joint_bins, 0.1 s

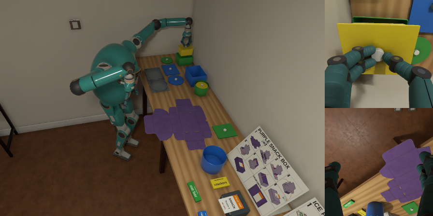R joints 107 109 -69 120 120 -105 -50, 300 -377 303, 0 0 -100, 0 100 0, 126, tips 0 -75 146, 12 74 147, -12 74 147. L joints 61 100 -48 64 100 -96 19, 384 659 199, 2 0 -100, -81 -58 -1, 10, tips 0 14 145, 12 -13 146, -12 -12 146. Torso joints 479. Base. Camera 799 -1305 1241, -21 69 -69, 94 34 5

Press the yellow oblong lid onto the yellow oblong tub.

128 128 128 128 128 128 128 255 128 128 128 128 128 128 128 128 128 121 129 127 131 132 136 126 0 128 128 128 128 128 128 128 128 128 128 128 128 128
